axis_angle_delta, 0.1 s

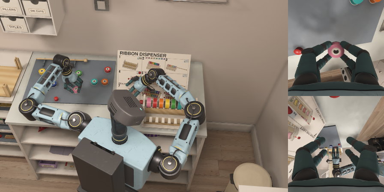R 434 185 163, -20 64 -75, -96 -29 1, 50, tips 19 -33 131, 19 33 131, -19 33 131, -19 -33 131. L 347 492 91, 8 -20 -98, 38 -90 22, 19, tips 19 17 130, 19 -18 130, -19 -18 131, -19 18 131. Base. Camera -566 -425 1544, 57 29 -77, 48 -88 2

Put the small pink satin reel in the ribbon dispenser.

right position: -2.8 5.8 -0.3; rotation: 0.81 -0.27 -0.52 0.4; gripper: 5.0; thumb: 0.0 0.0 0.0; middle: 0.0 0.0 0.0; ring: 0.0 0.0 0.0
left position: 1.1 -6.2 3.1; rotation: -0.93 -0.33 -0.18 14.0; gripper: 0.4; thumb: -0.1 -1.2 -0.4; index: 0.0 1.9 -0.8; middle: 0.0 2.1 -0.9; ring: 0.0 -2.1 -0.9
base: 0.0 0.0 0.0
